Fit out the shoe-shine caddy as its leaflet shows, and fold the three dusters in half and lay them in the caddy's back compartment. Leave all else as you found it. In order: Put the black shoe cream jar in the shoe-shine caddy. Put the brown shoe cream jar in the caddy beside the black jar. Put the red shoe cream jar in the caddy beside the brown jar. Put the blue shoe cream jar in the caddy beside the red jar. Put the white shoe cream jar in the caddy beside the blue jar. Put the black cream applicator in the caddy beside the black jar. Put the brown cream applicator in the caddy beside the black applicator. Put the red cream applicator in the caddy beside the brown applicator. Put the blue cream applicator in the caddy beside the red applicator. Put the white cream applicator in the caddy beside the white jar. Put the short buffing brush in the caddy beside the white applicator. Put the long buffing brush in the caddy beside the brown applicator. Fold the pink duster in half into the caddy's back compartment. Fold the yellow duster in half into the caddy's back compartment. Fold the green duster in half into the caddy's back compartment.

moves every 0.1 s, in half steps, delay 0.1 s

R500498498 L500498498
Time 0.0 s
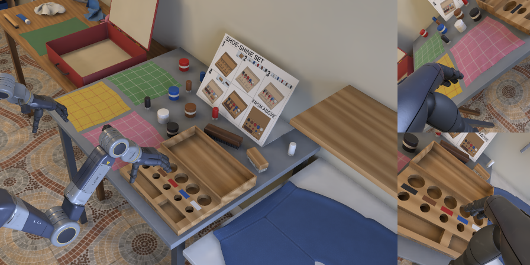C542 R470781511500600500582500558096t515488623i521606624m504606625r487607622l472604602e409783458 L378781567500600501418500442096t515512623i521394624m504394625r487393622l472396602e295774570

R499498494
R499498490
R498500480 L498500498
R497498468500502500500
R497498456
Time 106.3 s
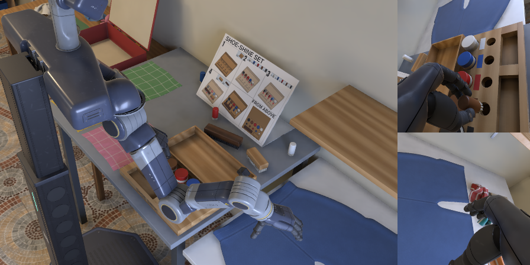C542 R564767445500600500598500518096t515488623i521606624m504606625r487607622l472604602e495768470 L474794537499600500404499528019t515471624i524438625m506436625r490457556l478458551e431770616

L498518500
L498508500
hold
hold
L496500500
L496502500
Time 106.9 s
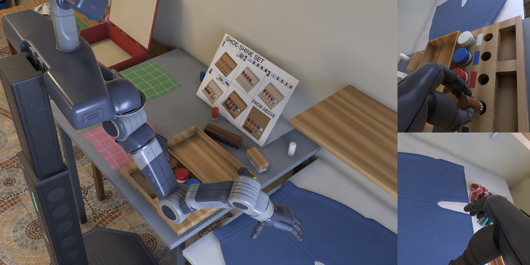C542 R564767445500600500598500518096t515488623i521606624m504606625r487607622l472604602e496768470 L474799537500600500404500529019t515471624i524438625m506436625r490457556l478458551e428772617

L496504500
L498506500
L498508500
L498508500
L496508500
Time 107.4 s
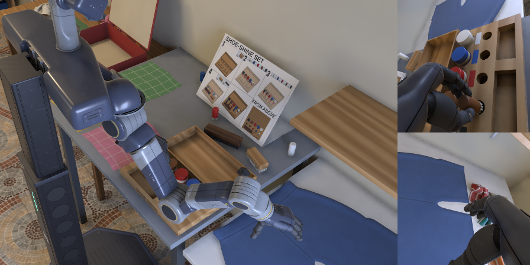C542 R564767445500600500598500518096t515488623i521606624m504606625r487607622l472604602e496768470 L474801537500600500404500529019t515471624i524438625m506436625r490457556l478458551e427772617

L496510500
L498510500
L498508500
L498508500
L498508500
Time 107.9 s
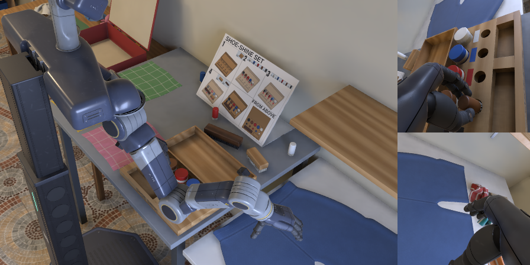C542 R564767445500600500598500518096t515488623i521606624m504606625r487607622l472604602e496768470 L474803537500600500404500529019t515471624i524438625m506436625r490457556l478458551e426772617

L496510500
L496510500
L498508500
hold
hold
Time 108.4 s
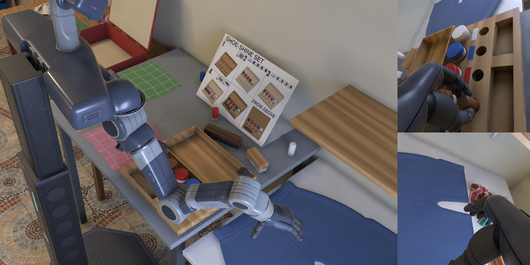C542 R564767445500600500598500518096t515488623i521606624m504606625r487607622l472604602e496768470 L474806537500600500404500529019t515471624i524438625m506436625r490457556l478458551e425773618

Lt500491498i499504499m501504499
Lt500497500i500501500m500502500
Lt500501500i500499500m500499500
Lt500502500i500498500m499498500
Lt500503500i500496500m500496500
Lt500504500i500496500m500496500
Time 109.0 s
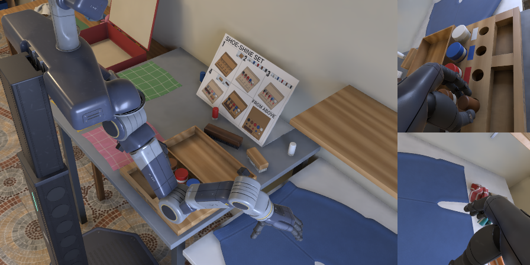C542 R564767445500600500598500518096t515488623i521606624m504606625r487607622l472604602e496768470 L474806537500600500404500529023t514473625i524436625m506435625r490457556l478458551e425773618

Lt500505500i500493500m500495500r500502504l500502504
Lm500496500r500501504l500501503
Lt501502500r500502507l501502506
hold
Lr500500504l500500503
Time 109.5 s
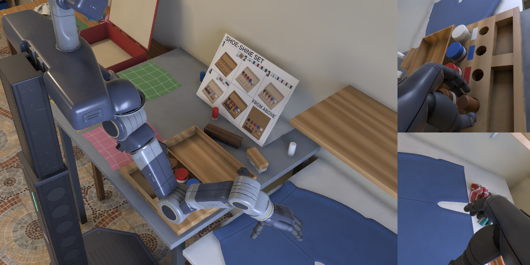C542 R564767445500600500598500518096t515488623i521606624m504606625r487607622l472604602e496768470 L474806537500600500404500529034t515478625i524429625m506429626r490459562l478460556e425773618

L496494500r500500502l500500502
L496488500r500500502l500500502
L498478500l501501502e514494499
L498468500r500500502e518492498
L498456500e521490494
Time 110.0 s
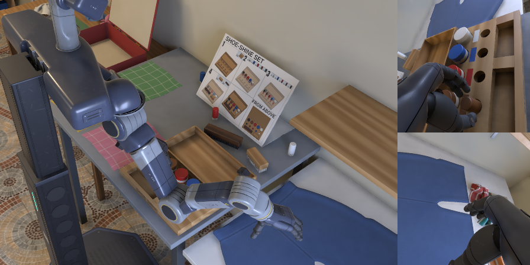C542 R564767445500600500598500518096t515488623i521606624m504606625r487607622l472604602e496768470 L474803537500600500404500529035t515478625i524429625m506428626r490459565l479461559e426772617

L498448502e525490493
L503444512500498500500e526488497
L511450525500496500500e519486504
L525468548500492500500e500486522
L539486568500488500500
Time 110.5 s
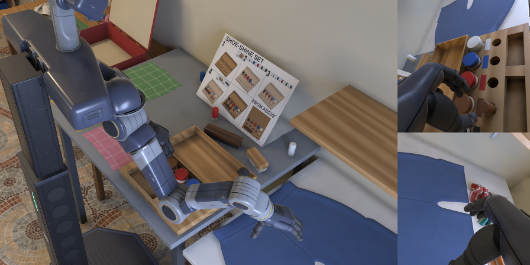C542 R564767445500600500598500518096t515488623i521606624m504606625r487607622l472604602e496768470 L476790539500600500404500527035t515478625i524429625m506428626r490459566l479461560e432769617

L547496580500486500500
L547498582500486500500
L547498582500486500500e476488535
L549498581500486498500e479486532
L549498581500488498500e481486528
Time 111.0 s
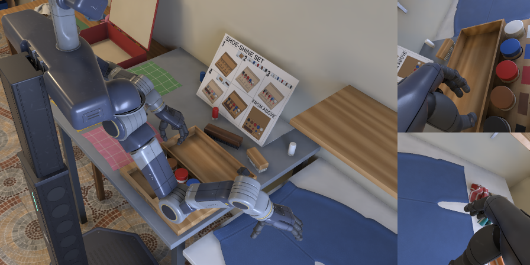C542 R564767445500600500598500518096t515488623i521606624m504606625r487607622l472604602e496768470 L490788562499600500401499514035t515478625i524429625m506428626r490459566l479461560e425767627

L547500582500488500500e484488524
L547500583500486500500e490486521
L547500582500486500500e494486519
L547498582502486498500e498484516
L549498581502486498500e502484516
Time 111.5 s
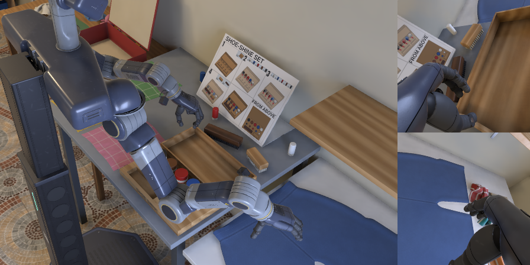C542 R564767445500600500598500518096t515488623i521606624m504606625r487607622l472604602e496768470 L502789582499600500400499503035t515478625i524429625m506428626r490459566l479461560e421764633

L549498581500486498500e506484515
L547500582500486500500e507482513
L547498583500486500500e511480511
L547498582500486498500e515480510
L547498582500486498500e517480510
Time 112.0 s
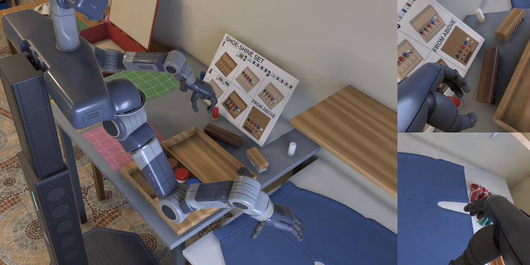C542 R564767445500600500598500518096t515488623i521606624m504606625r487607622l472604602e495768470 L518789607499600500401499488035t515478625i524429625m506428626r490459566l479461560e423759637

L547500580502486498500e521478508
L542504570502488498500
L534508559500490498500
L520520540500494500500
L508534521500496500500
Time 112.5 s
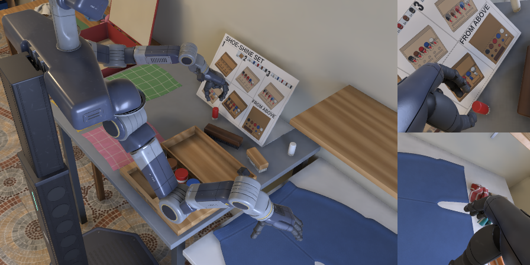C542 R564767445500600500598500518096t515488623i521606624m504606625r487607622l472604602e496768470 L529790624500600500402500478035t515478625i524429625m506428626r490459566l479461560e428753639

L501538510
L498532504
L498522500
L498514498
L498506500
